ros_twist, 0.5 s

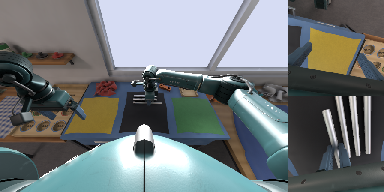R 467 -29 852, 0 0 -100, 100 -2 0, 14. L 293 296 989, 0 0 -100, 0 100 0, 110. Base. Head 0 49. Camera 108 0 1320, 66 0 -75, 0 -100 0

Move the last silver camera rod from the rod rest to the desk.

right_twist: {linear: {x: 0.000, y: 0.037, z: -0.054}, angular: {x: 0.00, y: 0.00, z: 0.00}}
right_gripper: {position: 0.008}
left_twist: {linear: {x: 0.000, y: 0.000, z: 0.000}, angular: {x: 0.00, y: 0.00, z: 0.00}}
left_gripper: {position: 0.110}
cmd_vel: {linear: {x: 0.000, y: 0.000}, angular: {z: 0.000}}
head: {pan: 0.00, tilt: 0.00}
